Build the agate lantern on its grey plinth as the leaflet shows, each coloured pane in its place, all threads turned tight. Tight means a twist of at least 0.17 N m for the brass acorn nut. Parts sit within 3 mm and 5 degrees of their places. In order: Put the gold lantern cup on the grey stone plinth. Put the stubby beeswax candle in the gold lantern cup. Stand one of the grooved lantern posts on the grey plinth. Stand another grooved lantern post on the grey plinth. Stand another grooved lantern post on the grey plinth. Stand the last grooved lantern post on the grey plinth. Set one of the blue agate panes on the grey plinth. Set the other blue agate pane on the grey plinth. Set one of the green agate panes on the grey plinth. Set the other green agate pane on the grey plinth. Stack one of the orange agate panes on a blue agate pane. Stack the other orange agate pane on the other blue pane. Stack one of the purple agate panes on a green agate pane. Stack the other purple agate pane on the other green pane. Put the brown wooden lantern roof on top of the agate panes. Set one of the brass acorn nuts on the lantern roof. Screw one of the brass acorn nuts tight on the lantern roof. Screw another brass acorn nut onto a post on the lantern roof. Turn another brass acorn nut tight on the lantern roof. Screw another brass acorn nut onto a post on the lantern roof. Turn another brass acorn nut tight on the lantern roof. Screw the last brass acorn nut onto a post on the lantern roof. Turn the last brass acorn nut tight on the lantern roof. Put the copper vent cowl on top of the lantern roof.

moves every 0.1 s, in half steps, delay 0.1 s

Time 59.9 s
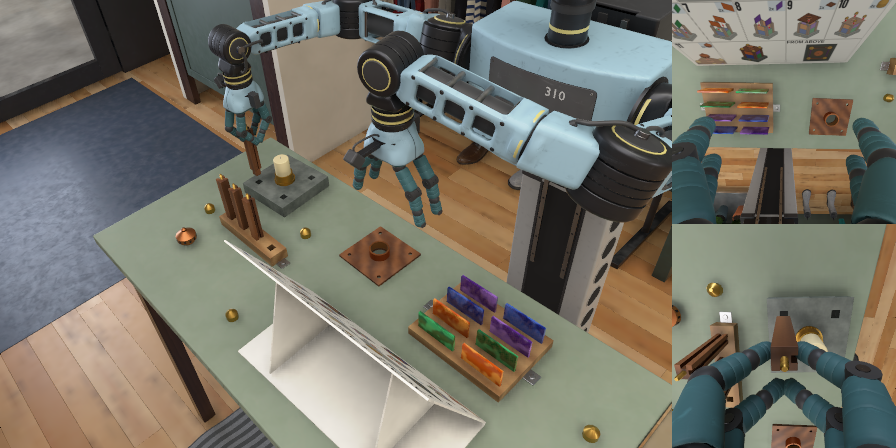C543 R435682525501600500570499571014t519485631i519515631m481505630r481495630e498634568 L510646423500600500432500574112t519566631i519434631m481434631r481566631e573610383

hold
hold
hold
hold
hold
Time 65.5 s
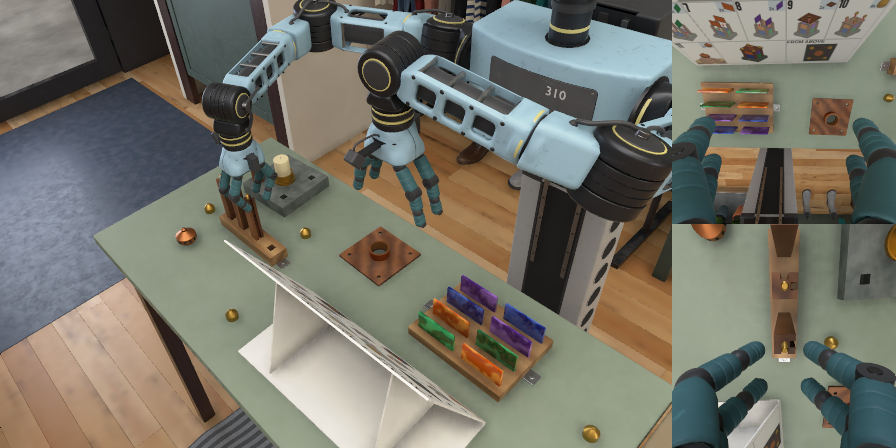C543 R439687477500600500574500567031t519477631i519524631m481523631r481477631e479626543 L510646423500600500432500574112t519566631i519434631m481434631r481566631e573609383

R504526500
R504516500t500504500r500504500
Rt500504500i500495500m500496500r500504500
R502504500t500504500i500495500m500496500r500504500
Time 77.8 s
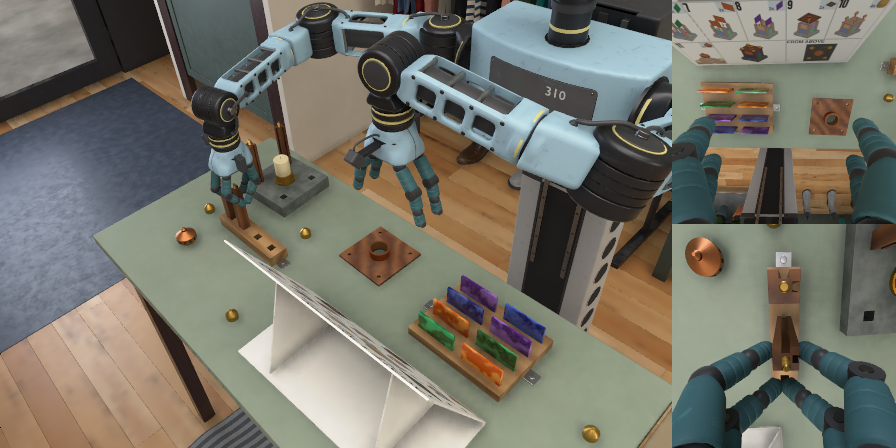C543 R430693487500600500574500567017t519485631i519518631m481506631r481492631e480631545 L510646423500600500432500574112t519566631i519434631m481434631r481566631e573609383

R504492500t500507498i500490497m500490495r500509496
R504482500t500513495i500482493m500482490r500516491
R504466500t500515494i500478491m500479488r500520489
R504452500t500513494
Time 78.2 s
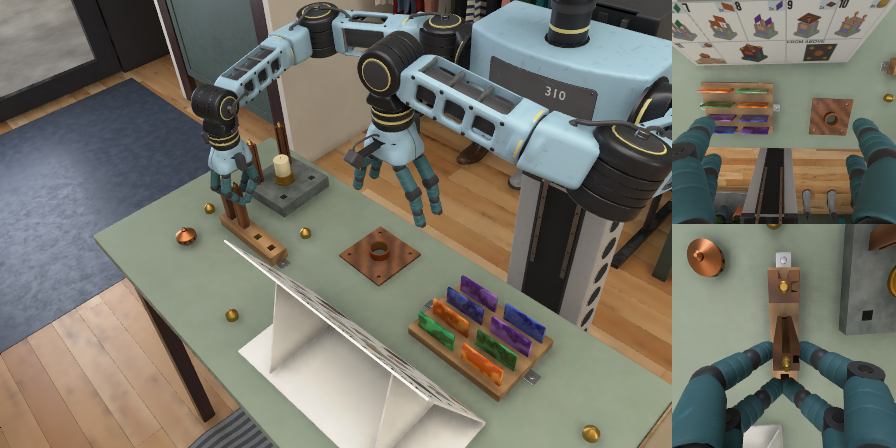C543 R430691487500600500574500567014t519486631i519517631m481504631r481493630e480631546 L510646423500600500432500574112t519566631i519434631m481434631r481566631e573609383

R511450507
R522456520500498500500
R548466548500496500500t500512495
R573472577500494500500
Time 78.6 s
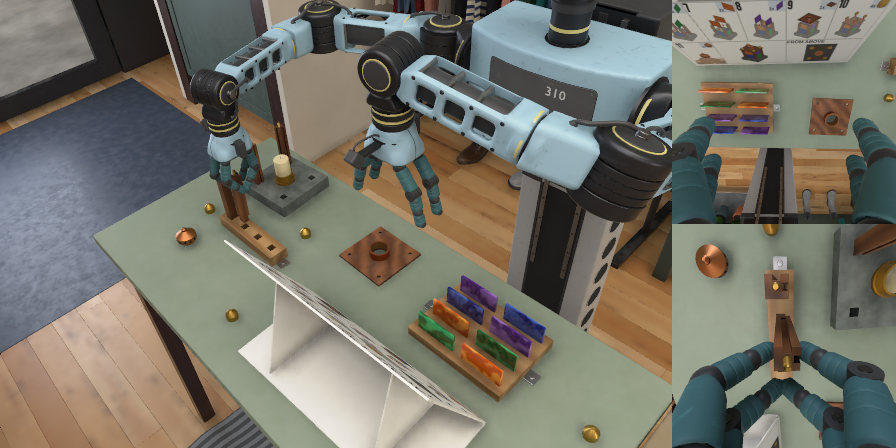C543 R432684488500600500574500567014t519487630i519517631m481504631r481493630e481630547 L510646423500600500432500574112t519566631i519434631m481434631r481566631e573609383

R592480597500492500500
R599490603500492500500
R583504584
R561512558502496498500
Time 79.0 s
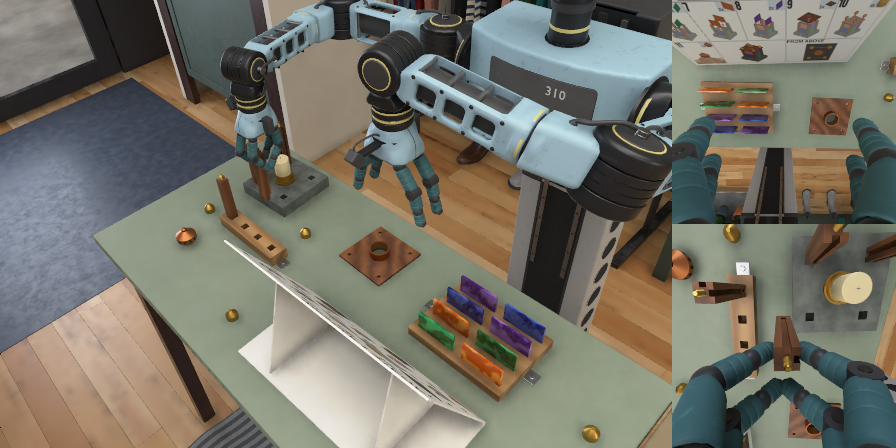C543 R446682503499600499571501570014t519487630i519517631m481504631r481493630e492630562 L510646424500600500432500574112t519566631i519434631m481434631r481566631e573609383

R535514531
hold
R507502507500498498500
hold
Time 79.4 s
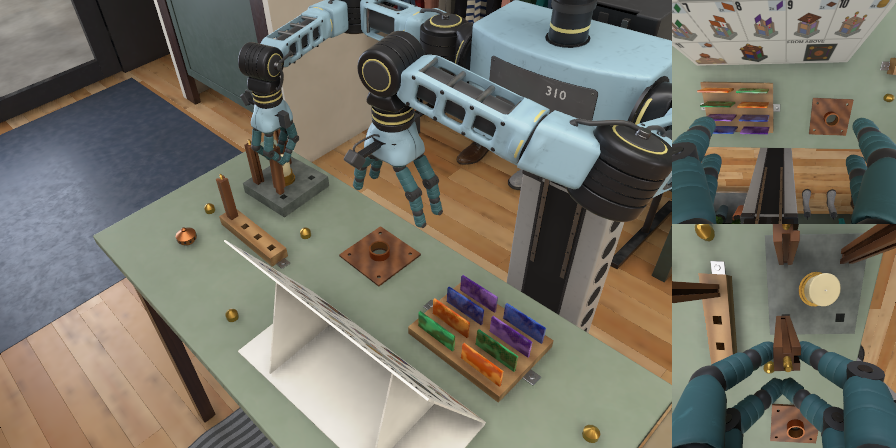C543 R451684509499600500570500571014t519487630i519517631m481504631r481493630e499631569 L510646423500600500432500574112t519566631i519434631m481434631r481566631e573609383

hold
R504498500
hold
R502504498502500498500
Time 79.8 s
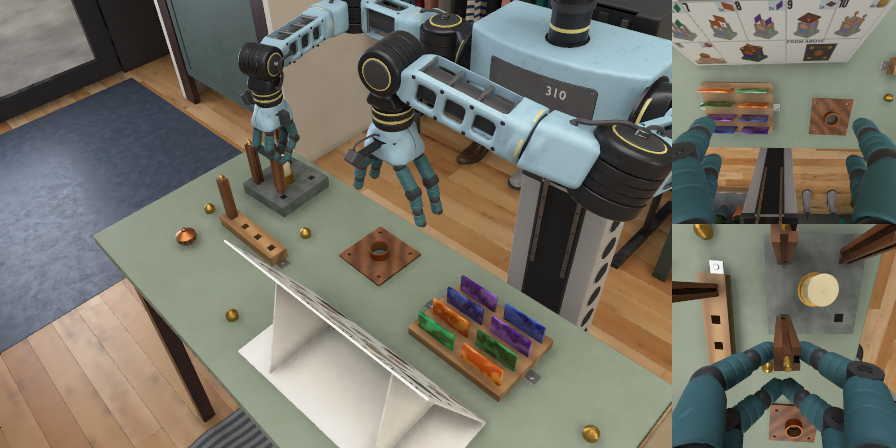C543 R451684509500600500570500571014t519487630i519517631m481504631r481493630e499631569 L510646423500600500432500574112t519566631i519434631m481434631r481566631e573609383

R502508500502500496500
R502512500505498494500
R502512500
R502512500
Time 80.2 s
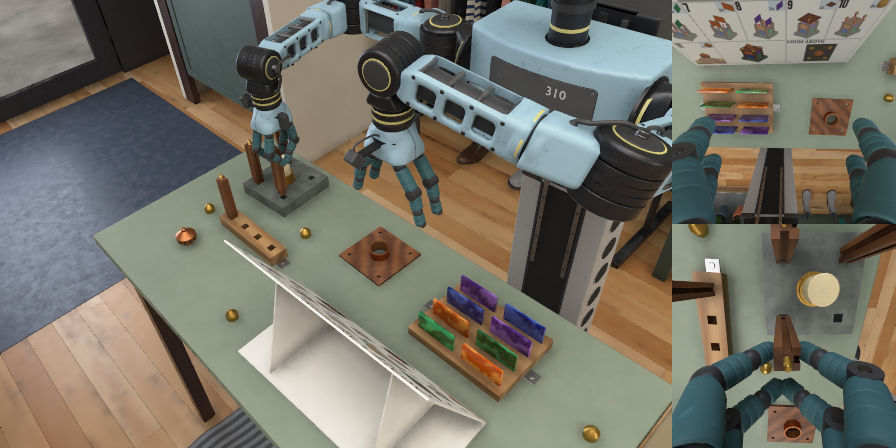C543 R451685509502600501570498572014t519487630i519517631m481504631r481493630e498631568 L510646423500600500432500574112t519566631i519434631m481434631r481566631e573609383

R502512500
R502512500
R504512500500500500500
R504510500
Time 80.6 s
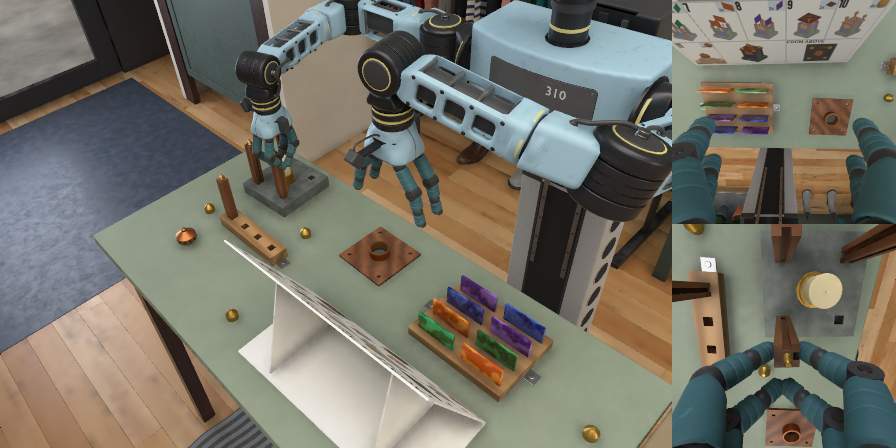C543 R451687509503600502569497572012t519487630i519516631m481504631r481493630e498631568 L510646423500600500432500574112t519566631i519434631m481434631r481566631e573609383

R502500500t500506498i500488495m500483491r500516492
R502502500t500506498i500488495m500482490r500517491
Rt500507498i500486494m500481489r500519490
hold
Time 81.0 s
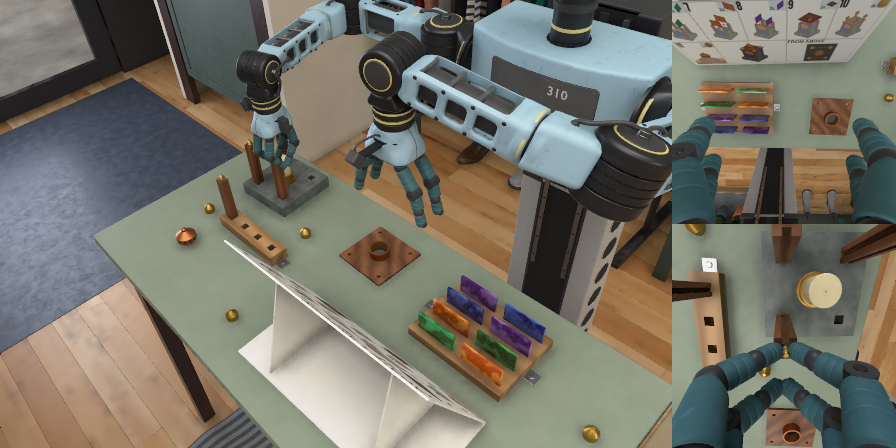C543 R451687509502600502569497572003t519492628i519511629m481504631r481493630e498631568 L510646423500600500432500574112t519566631i519434631m481434631r481566631e573609383

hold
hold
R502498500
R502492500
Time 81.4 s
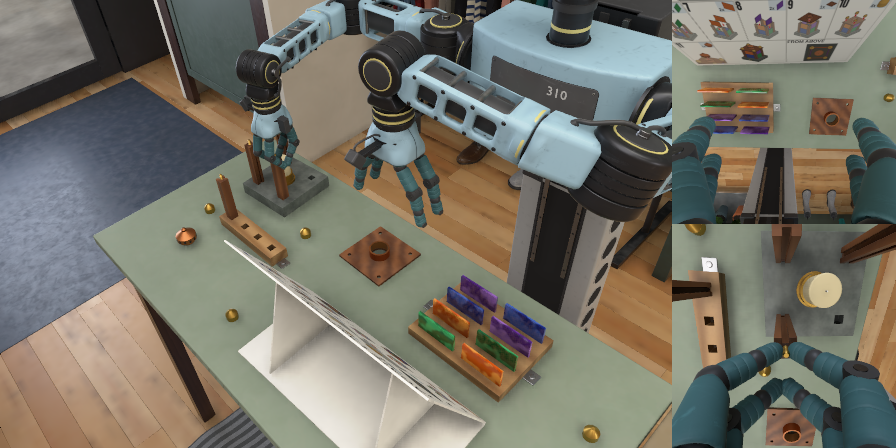C543 R451687509502600502569497572003t519492629i519511629m481504631r481493630e498631568 L510646423500600500432500574112t519566631i519434631m481434631r481566631e573609383

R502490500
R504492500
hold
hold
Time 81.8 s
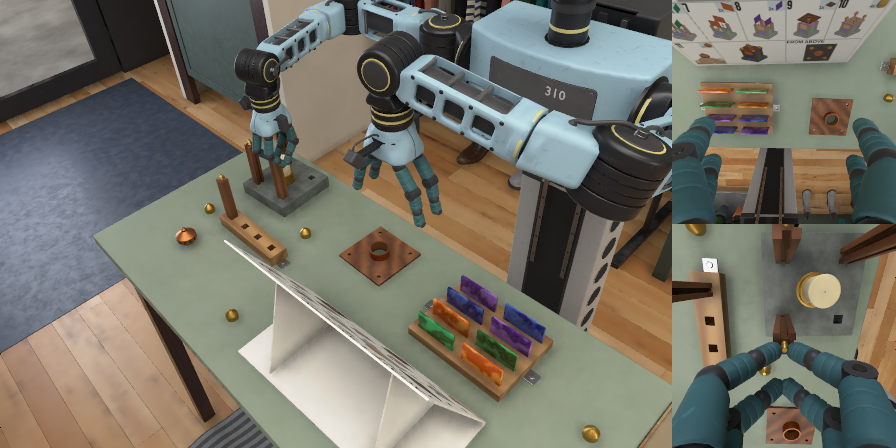C543 R451686509503600502569497572003t519491629i519510629m481504631r481493630e498631568 L510646423500600500432500574112t519566631i519434631m481434631r481566631e573609383

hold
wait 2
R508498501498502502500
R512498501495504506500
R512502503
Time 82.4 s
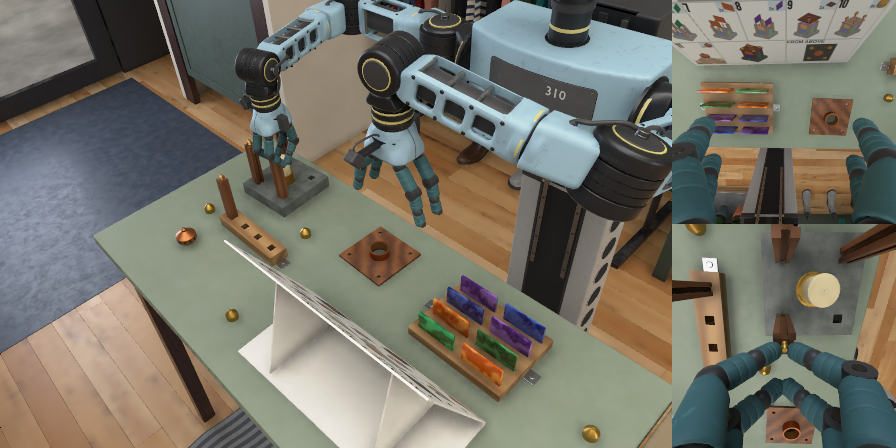C543 R451686509503600502569497572003t519491629i519510629m481504631r481493630e498631568 L510646423500600500432500574112t519566631i519434631m481434631r481566631e573609383

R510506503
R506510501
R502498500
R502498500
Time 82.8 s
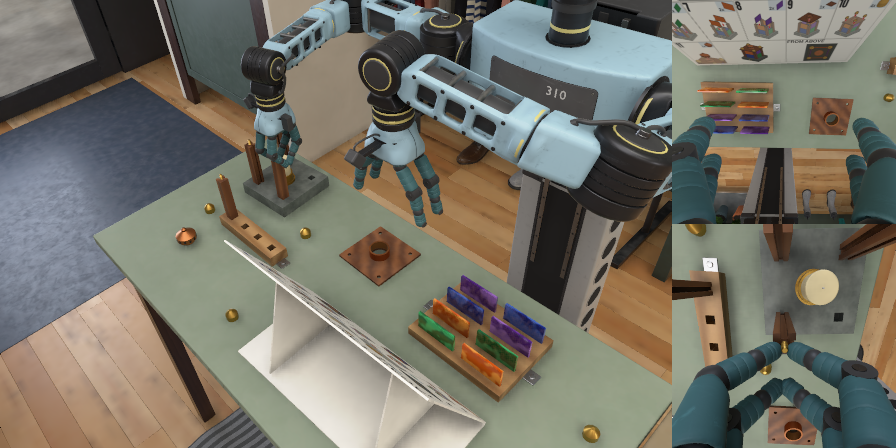C543 R452686509500600500570500571003t519491629i519510629m481504631r481493630e500630569 L510646423500600500432500574112t519566631i519434631m481434631r481566631e573609383

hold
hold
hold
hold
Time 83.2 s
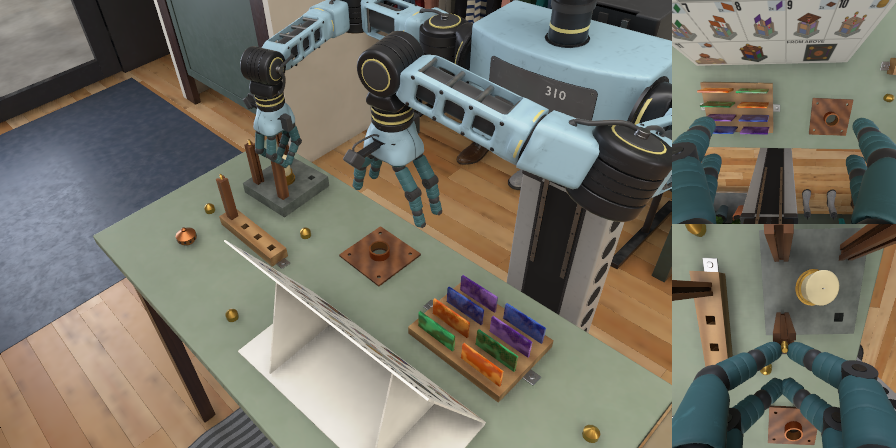C543 R452686509500600500571500571003t519491629i519510629m481504631r481493630e500630569 L510646423500600500432500574112t519566631i519434631m481434631r481566631e573609383

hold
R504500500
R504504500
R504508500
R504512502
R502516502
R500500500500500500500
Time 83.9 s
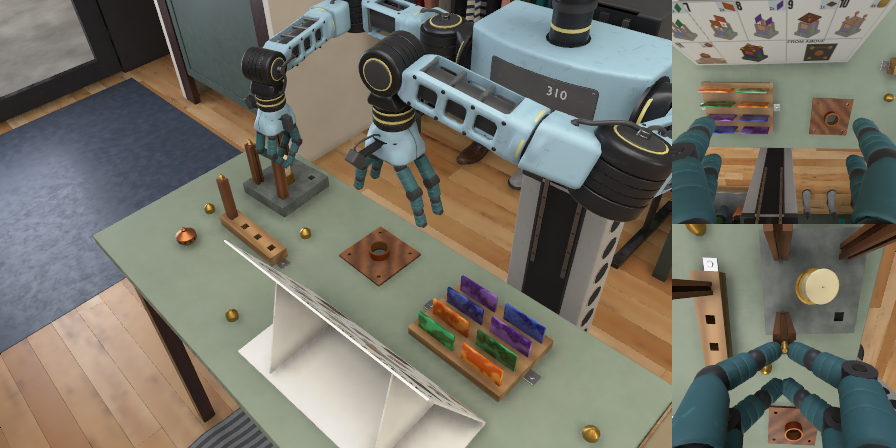C543 R453686509500600500571500571003t519491629i519510629m481504631r481493630e500630569 L510646423500600500432500574112t519566631i519434631m481434631r481566631e573609383

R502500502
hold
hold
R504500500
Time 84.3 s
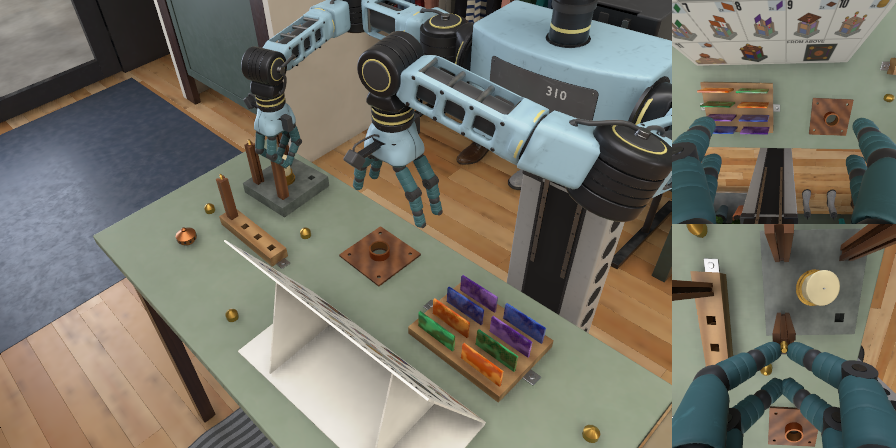C543 R452686509500600500571500571003t519491629i519510629m481504631r481493630e500630569 L510646423500600500432500574112t519566631i519434631m481434631r481566631e573609383

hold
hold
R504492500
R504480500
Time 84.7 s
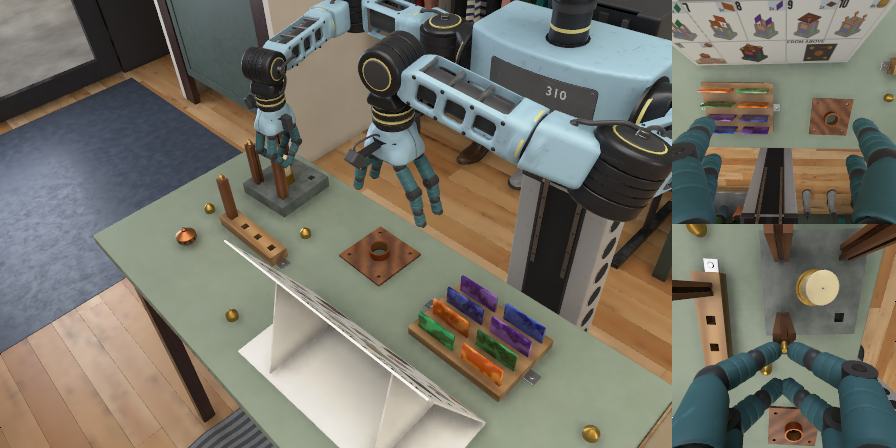C543 R452686509500600500571500571003t519491629i519510629m481504631r481493630e500630569 L510646423500600500432500574112t519566631i519434631m481434631r481566631e573609383

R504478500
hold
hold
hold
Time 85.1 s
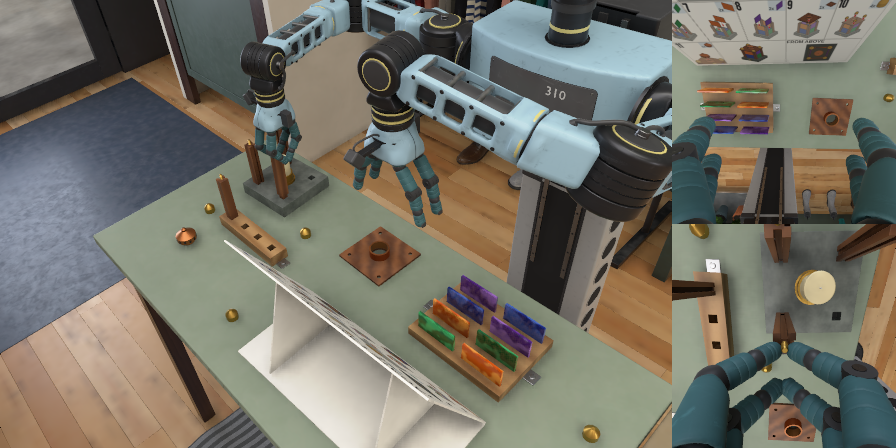C543 R452684509500600500571500571003t519491629i519510629m481504631r481493630e500630570 L510646423500600500432500574112t519566631i519434631m481434631r481566631e573609383

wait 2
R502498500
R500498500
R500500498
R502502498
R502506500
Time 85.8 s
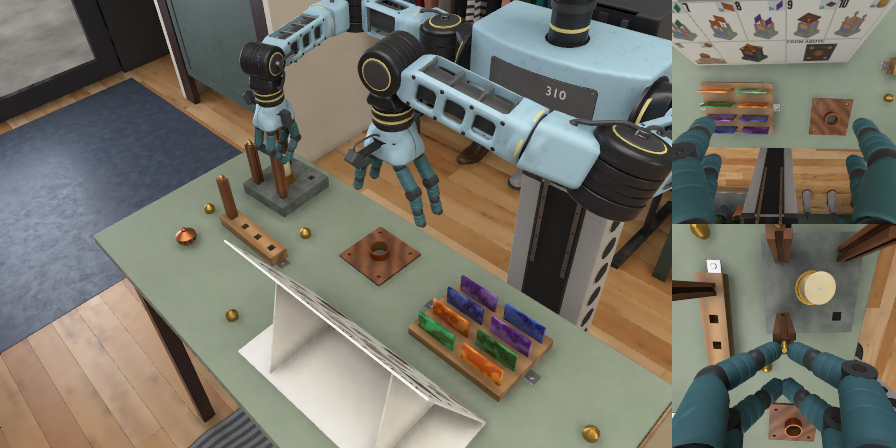C543 R452684509500600500571500571003t519491629i519510629m481504631r481493630e500630569 L510646423500600500432500574112t519566631i519434631m481434631r481566631e573609383

R502508500
R502508500
R504508500
R504508500
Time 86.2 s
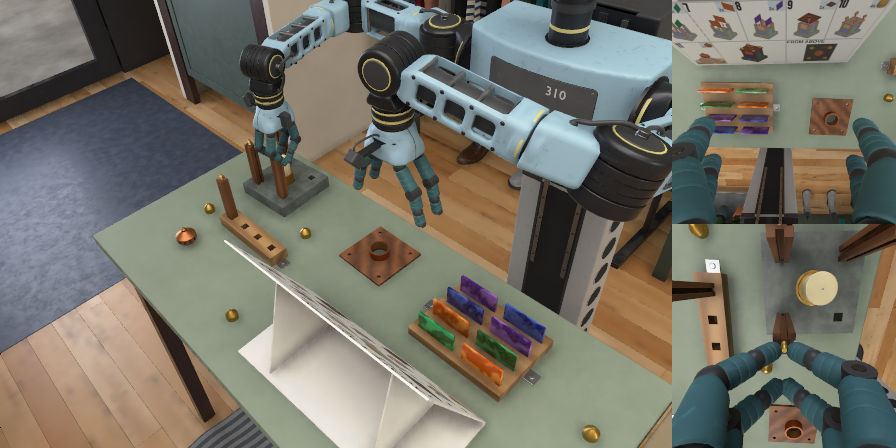C543 R452685509500600500571500571003t519491629i519510629m481504631r481493630e500630569 L510646423500600500432500574112t519566631i519434631m481434631r481566631e573609383

R504506500
R502504500
hold
hold
R502498500
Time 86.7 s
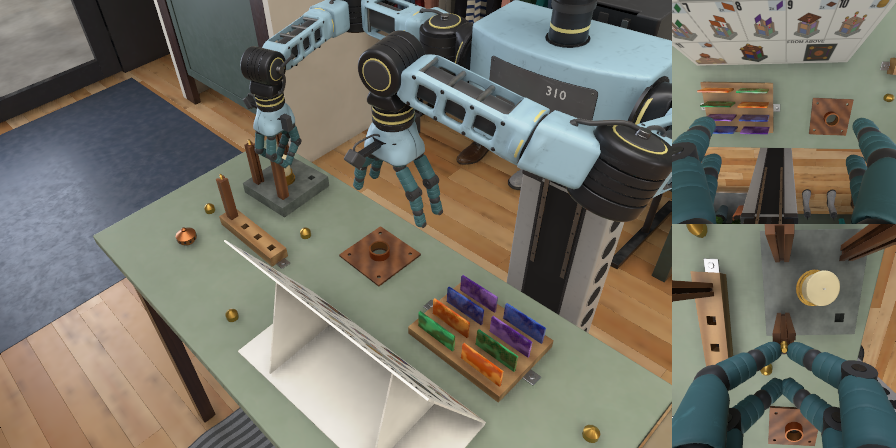C543 R452686509500600500571500571003t519491629i519510629m481504631r481493630e500630569 L510646423500600500432500574112t519566631i519434631m481434631r481566631e573609383

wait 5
R504496500t500508496r500518490
Rt500502498i500494497m500491494r500509494
Rt500493500i500505500m500508499r500494499
Rt500487502i500513502m500519501r500484501
Rt500486502i500515502m500519501
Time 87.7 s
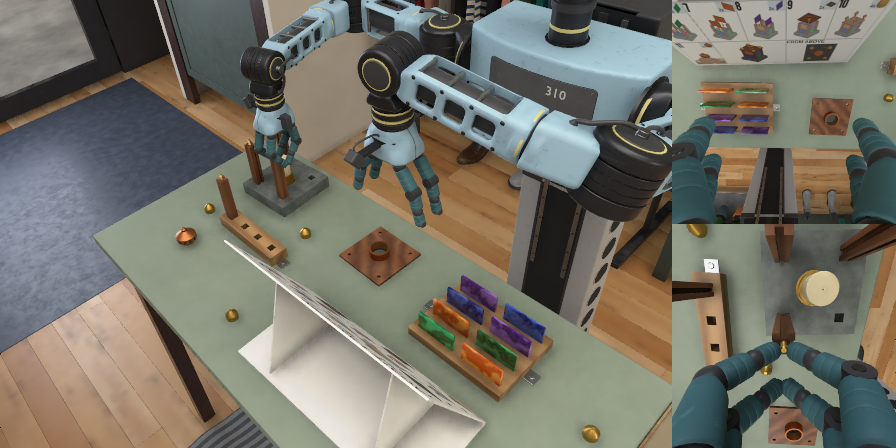C543 R452686509500600500571500571007t519488629i519511628m481506630r481491629e500630569 L510646423500600500432500574112t519566631i519434631m481434631r481566631e573609383

Ri500511502m500514501
Rt500497500i500505501
Rr500497500
hold
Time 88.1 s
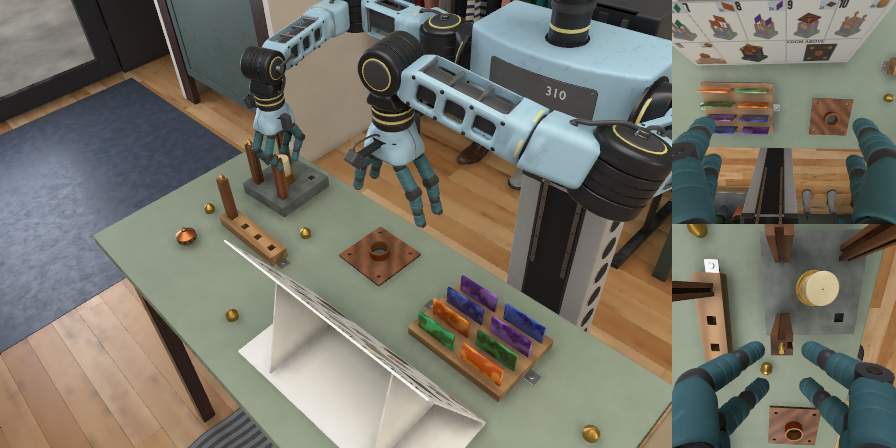C543 R452686509500600500571500571031t519476631i519523631m481523631r481478631e500630569 L510646423500600500432500574112t519566631i519434631m481434631r481566631e573609383

R504494498
R502484498
R498470498500502500500
R481458490
R458454480
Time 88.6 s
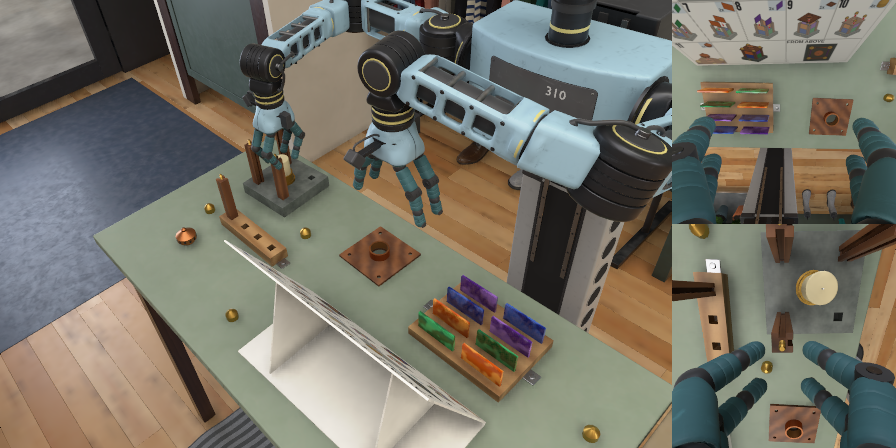C543 R452684509500600500571500571031t519477631i519524631m481523631r481476631e500630569 L510646423500600500432500574112t519566631i519434631m481434631r481566631e573609383

R421460463500504500500
R390474450500506500500
R377488443
R382502445500506502500
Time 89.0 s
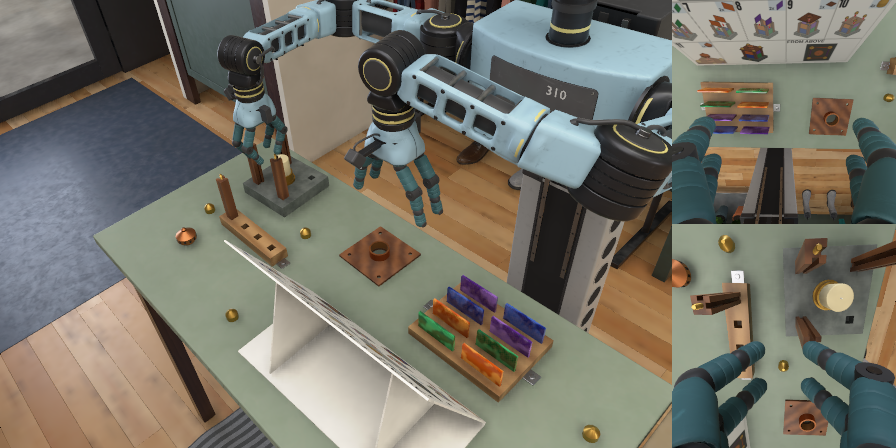C543 R441678504501600500572499569031t519477631i519524631m481523631r481476631e491630562 L510646423500600500432500574112t519566631i519434631m481434631r481566631e573609383

R409510458
R438514470
R467510483
hold
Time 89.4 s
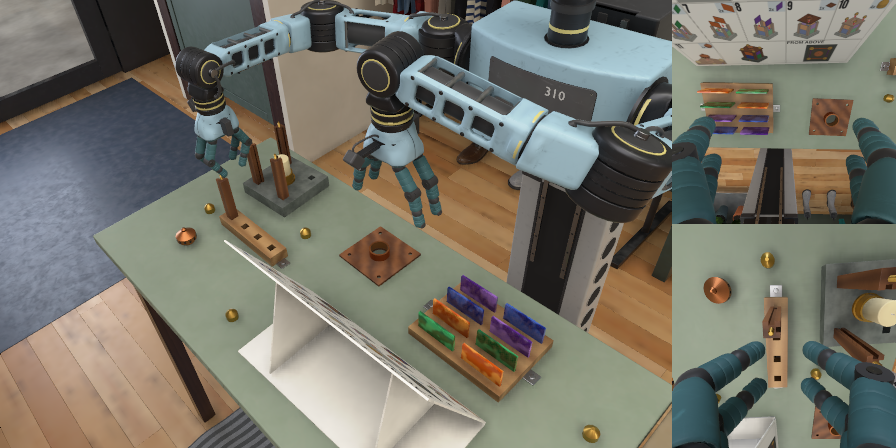C543 R424679496502600500574499567031t519477631i519524631m481523631r481476631e480631547 L510646423500600500432500574112t519566631i519434631m481434631r481566631e573609383

hold
R500500500
hold
hold
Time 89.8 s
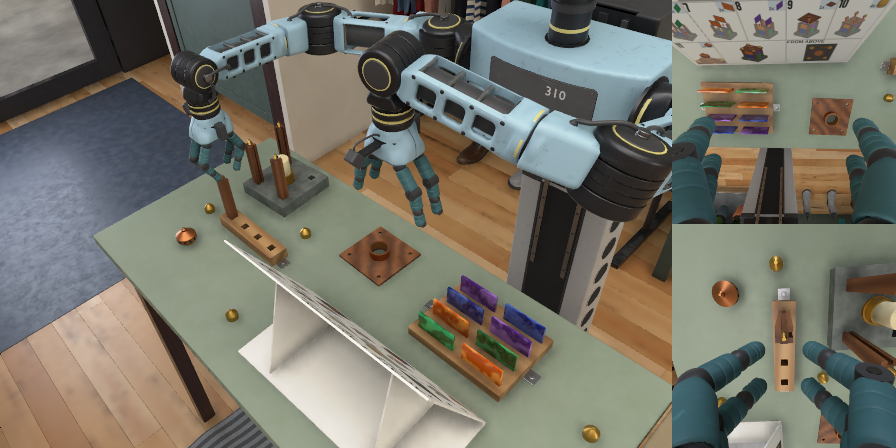C543 R422680496500600500574500567031t519477631i519524631m481523631r481476631e480631546 L510646423500600500432500574112t519566631i519434631m481434631r481566631e573609383

R504512500
R504530500
R504548500
R504558500
R504552500
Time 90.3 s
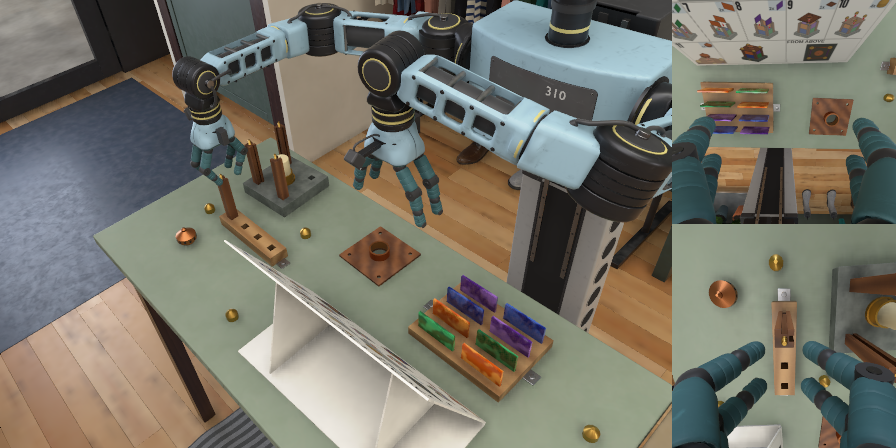C543 R422684496500600500574500567031t519477631i519524631m481523631r481476631e480632546 L510646423500600500432500574112t519566631i519434631m481434631r481566631e573609383

R504542502t500504500i500495500m500495500r500505500
R504526500
R504516500i500495500r500505500
Rt500504500i500495500m500495500r500505500
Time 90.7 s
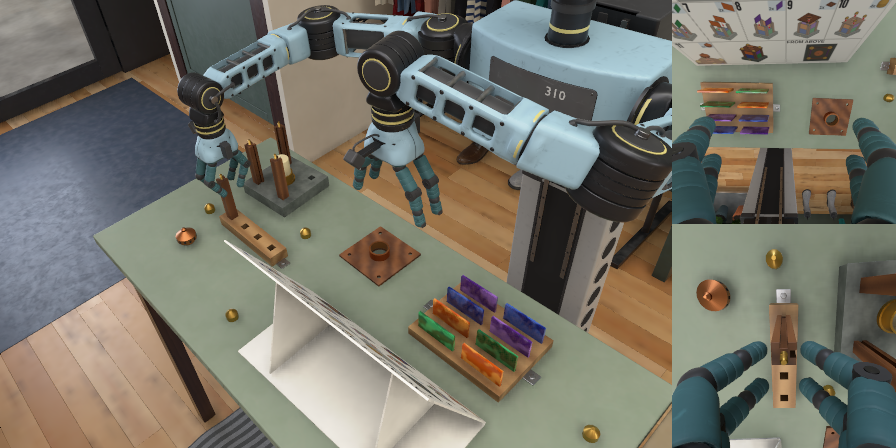C543 R422691496500600500574500567025t519479631i519521631m481520631r481479631e480633546 L510646423500600500432500574112t519566631i519434631m481434631r481566631e573609383

R502504500t500504500i500495500m500495500r500505500
Rt500504500i500495500m500495500r500505500
Rt500501500i500498500m500495500r500505500
Rt500499500i500500499m500495500r500505500
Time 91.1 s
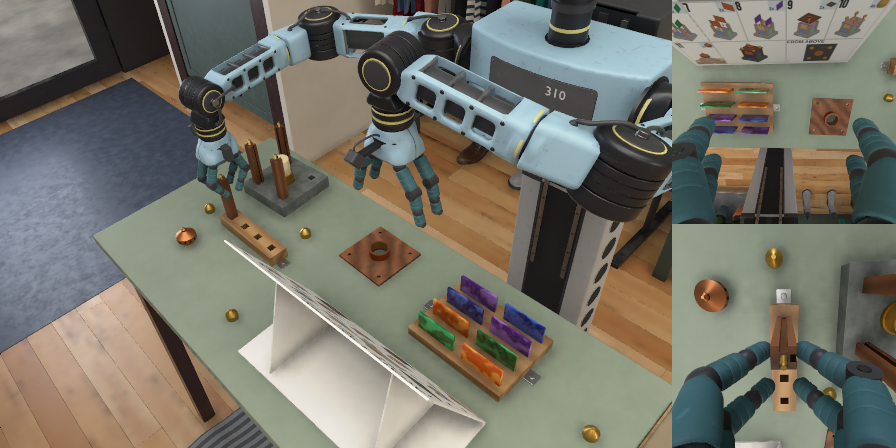C543 R422693496500600500574500567017t519483631i519516631m481515631r481485631e480633546 L510646423500600500432500574112t519566631i519434631m481434631r481566631e573609383

Rm500495500r500505500
Rm500495500r500505500
Rm500495500r500505500
Ri500501500m500495500r500505500
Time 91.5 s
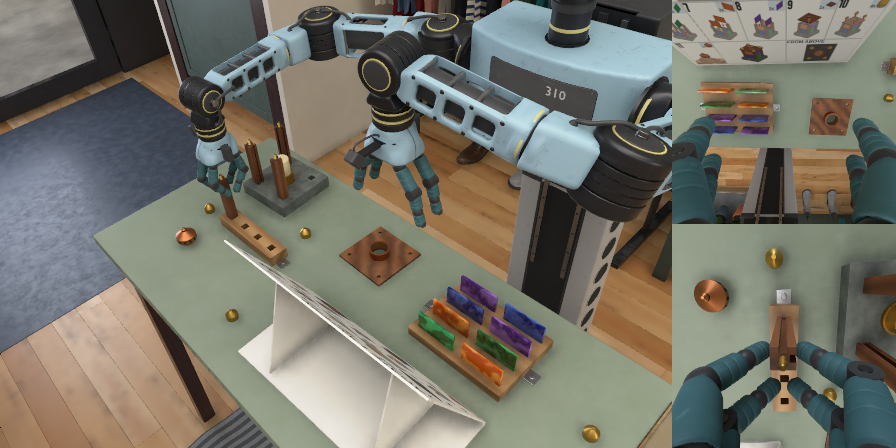C543 R422693496500600500574500567019t519482631i519517631m481509631r481491631e480633546 L510646423500600500432500574112t519566631i519434631m481434631r481566631e573609383

Ri500499500m500499499r500501499
Rt500506498i500491497m500492496r500508496
Rt500512496i500483494m500485492r500516492
Rt500514494i500480491m500481489r500520489
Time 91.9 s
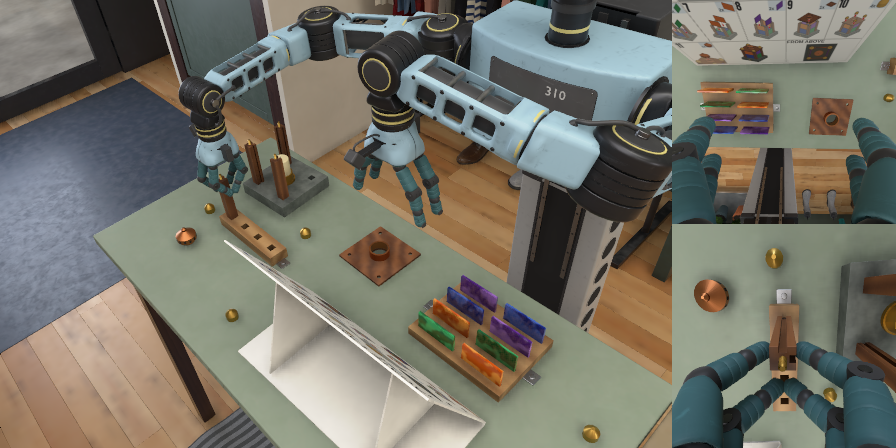C543 R422693496500600500574500567016t519483630i519515630m481506630r481494630e480633546 L510646423500600500432500574112t519566631i519434631m481434631r481566631e573609383

Rt500513495
R504496500
R504490500i500481492m500482490r500518490
R504482500
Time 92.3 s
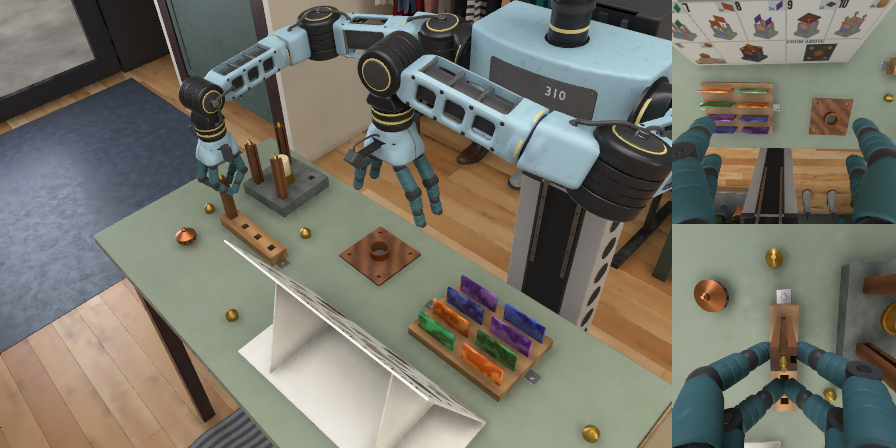C543 R422693496500600500574500567014t519485630i519515630m481505630r481495630e480633546 L510646423500600500432500574112t519566631i519434631m481434631r481566631e573609383

R504466500
R504452498
R512454495500496500500
R529464489500490500500
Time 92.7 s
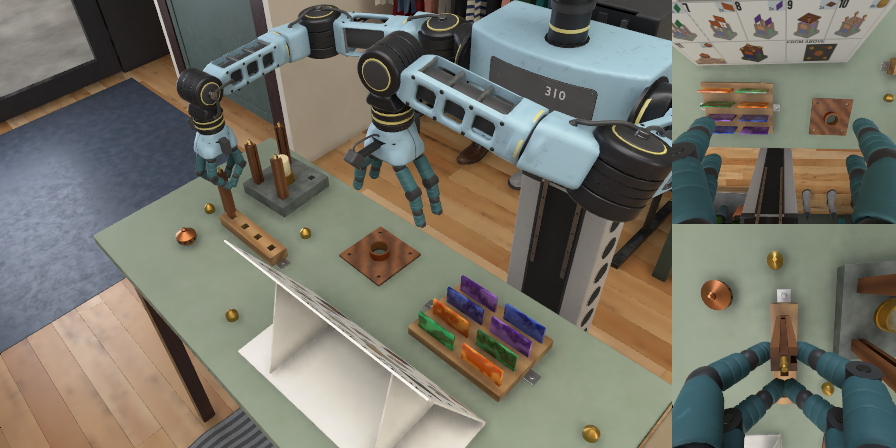C543 R422687496500600500574500567014t519485630i519515630m481505630r481495630e480633547 L510646423500600500432500574112t519566631i519434631m481434631r481566631e573609383

R560474477500476500500
R593480468500460500500
R628484463500438500500
R651486467500422498500
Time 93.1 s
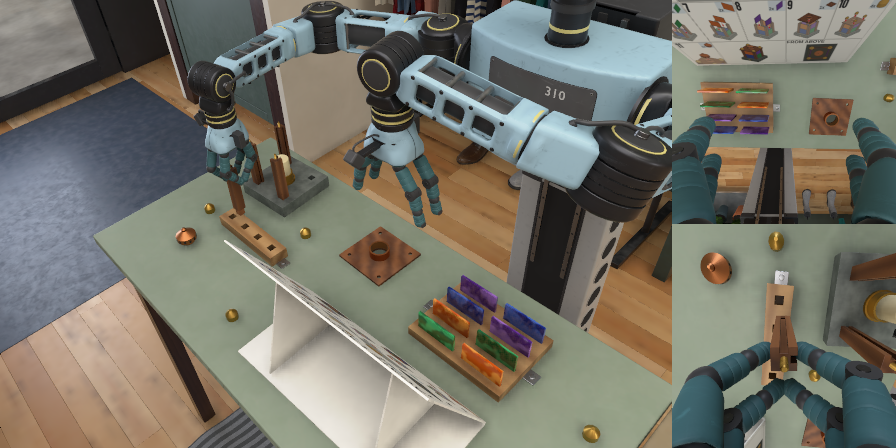C543 R435683492499600500560501580014t519485630i519515630m481505630r481495630e483631552 L510646423500600500432500574112t519566631i519434631m481434631r481566631e573609383

R663486490502404498500
R663488519502390498500
R643492563500380498500e581492587
R618496601500378496500e608494598
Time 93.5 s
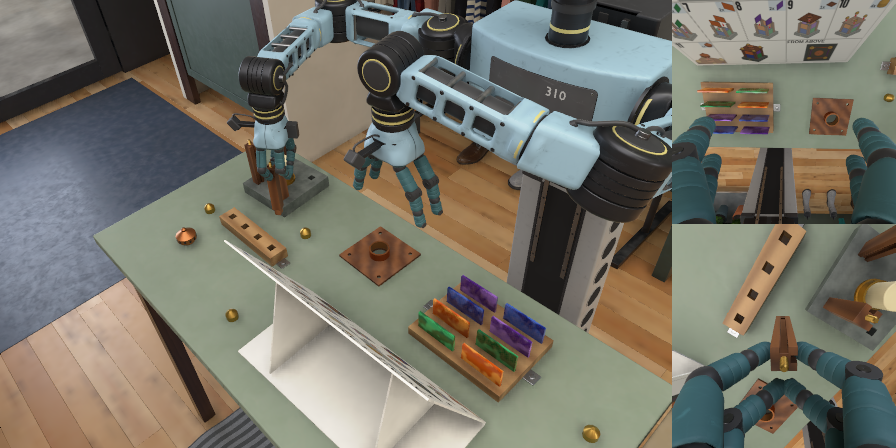C543 R456681491498600500515500599014t519485630i519515630m481505630r481495630e489630559 L510646423500600500432500574112t519566631i519434631m481434631r481566631e573609383

R580498636500384496500e632500600
R551502653500394496500
R524506655500410496500
R507508643502426498500
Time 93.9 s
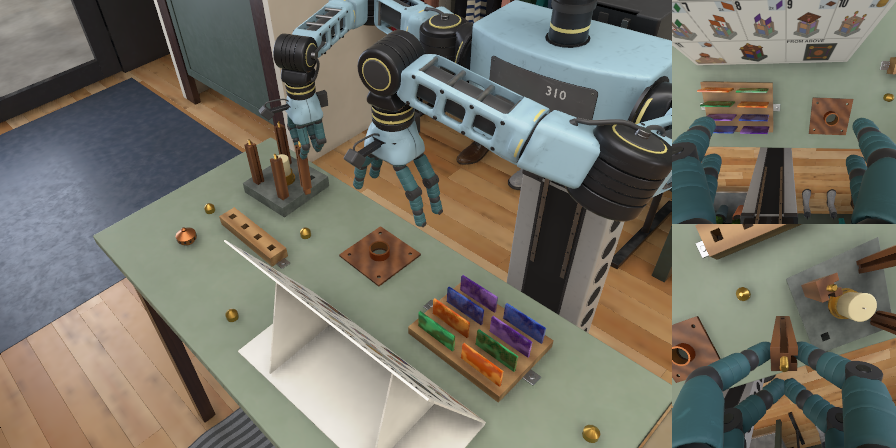C543 R469681516499600499449500586014t519485630i519515630m481505630r481495630e514630578 L510646424500600500432500574112t519566631i519434631m481434631r481566631e573609383

R498510614502446498500
R495510582502464498500
R498508548502480498500
R500504524502490500500
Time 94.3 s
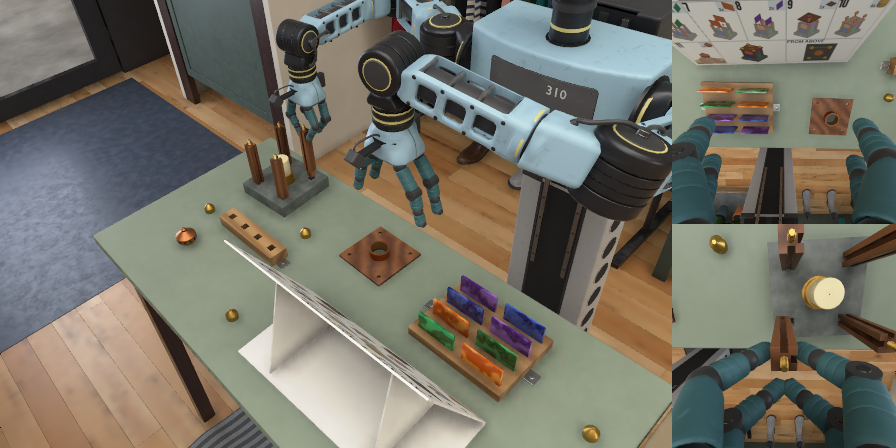C543 R468683531500600499430501571014t519485630i519515630m481505630r481495630e526629581 L510646423500600500432500574112t519566631i519434631m481434631r481566631e573609383

hold
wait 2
Rt500511496i500480491
hold
R502502500e496510500
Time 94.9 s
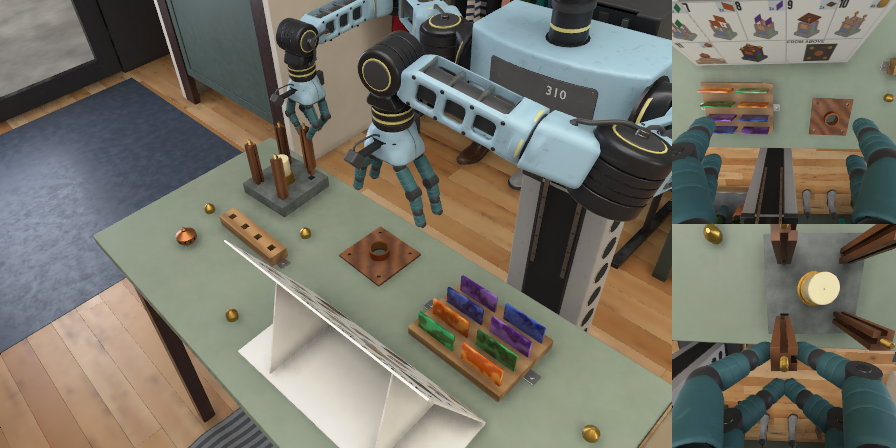C543 R468683532500600500429500570014t519485630i519515630m481505630r481495630e526629582 L510646423500600500432500574112t519566631i519434631m481434631r481566631e573609383

R500506502500498500500e498506500
R498510504e496506500
R498512504
R500512502
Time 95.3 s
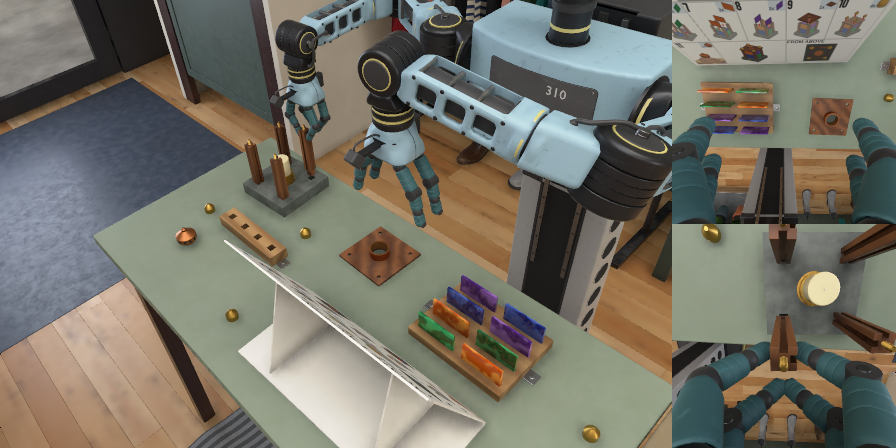C543 R467685532500600500428500569014t519485630i519515630m481505630r481495630e526630581 L510646423500600500432500574112t519566631i519434631m481434631r481566631e573609383

R502512502
R502512500
R502512500
R502512500
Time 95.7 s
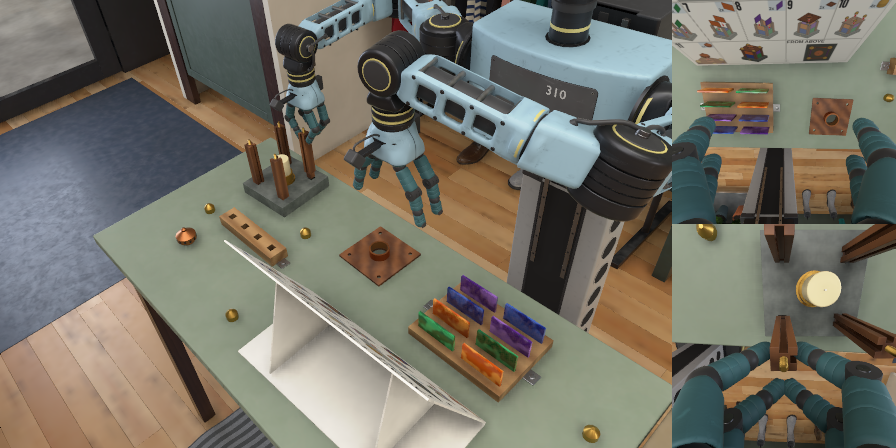C543 R467687533500600500428500569014t519485630i519515630m481505630r481495630e526630581 L510646423500600500432500574112t519566631i519434631m481434631r481566631e573609383

R504510500
R504510500
R504510500
R502512500
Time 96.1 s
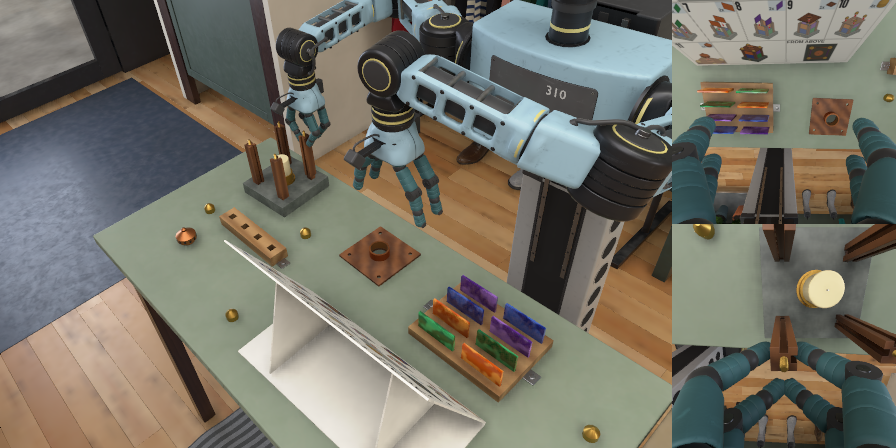C543 R467689533500600500428500569014t519485630i519515630m481505630r481495630e526630581 L510646423500600500432500574112t519566631i519434631m481434631r481566631e573609383

R502512500
R502510500
R504506498
R504504498
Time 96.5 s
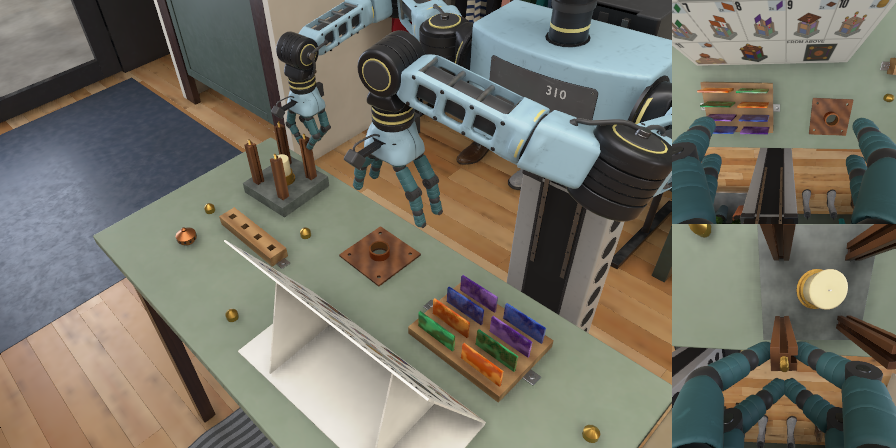C543 R467691533500600500428500569014t519485630i519515630m481505630r481495630e526629581 L510646423500600500432500574112t519566631i519434631m481434631r481566631e573609383

hold
R502500500
hold
hold
hold
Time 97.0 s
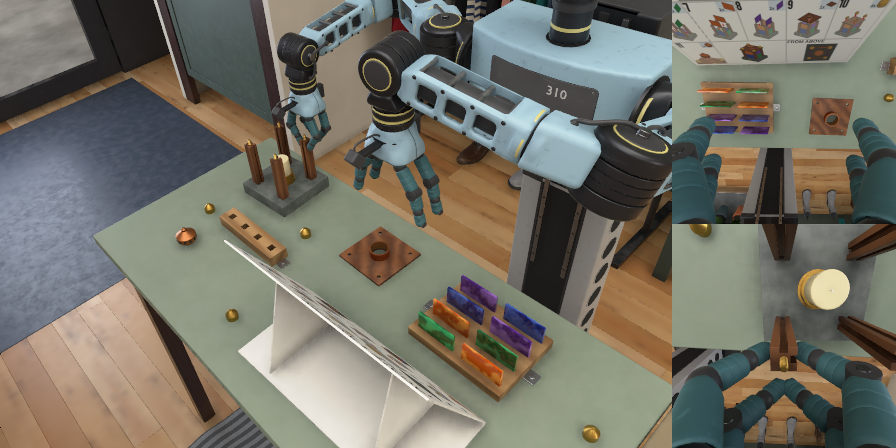C543 R467691533500600500428500569014t519485630i519514630m481505630r481495630e526629581 L510646423500600500432500574112t519566631i519434631m481434631r481566631e573609383

R502498500t500509497i500484493m500485492r500515492
R504496500t500503499i500494498m500494498r500506498
Rt500499500i500501500m500501500r500499500
Rt500497500i500503500m500503500r500497500
Rt500495500i500505500m500505500r500495500
Rt500490500i500509500m500514500r500485500
